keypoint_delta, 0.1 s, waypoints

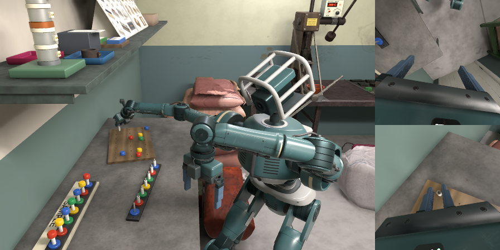R -425 692 1623, -50 71 50, 69 -2 72, 21. L 40 520 691, 0 100 0, 70 0 -72, 110. Base. Camera 752, 0 40 92, 100 0 0

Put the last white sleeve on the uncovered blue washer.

R500516501500501498499501499 B501500500
